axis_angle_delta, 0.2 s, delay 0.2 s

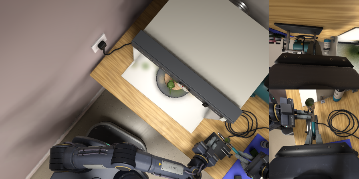R 473 -490 113, 6 55 -84, 94 -31 -14, 11. L 478 -387 43, 82 -27 -50, 31 95 0, 6. Camera 423 17 1190, 7 4 -100, 49 -87 0

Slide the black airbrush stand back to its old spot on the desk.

right position: 0.0 0.0 0.0; rotation: 0.91 -0.41 -0.02 0.1; gripper: 0.0
left position: 0.0 0.0 0.0; rotation: -0.48 0.88 -0.07 0.2; gripper: 0.0
